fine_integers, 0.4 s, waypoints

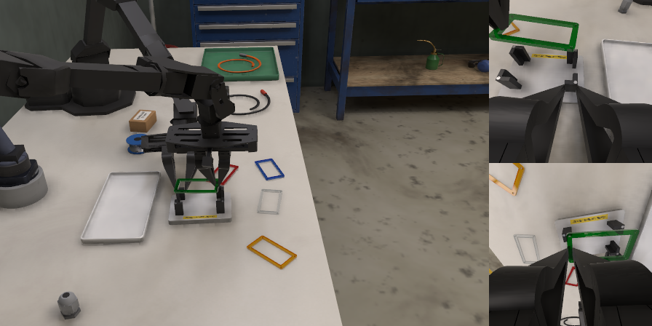R 396 -101 79, 4 20 -98, -99 11 -2, 5. L 325 -47 29, -1 -73 -69, -100 2 0, 15. Camera 408 -813 534, 5 86 -51, 100 -7 -2
39637,-10122,7917,-19798,22137,1892,482,32532,-4686,2937,17269,-17561,7444,1470

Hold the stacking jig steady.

39512,-8945,6677,-20357,21629,1995,0,32510,-4590,2930,17297,-17486,7370,1084
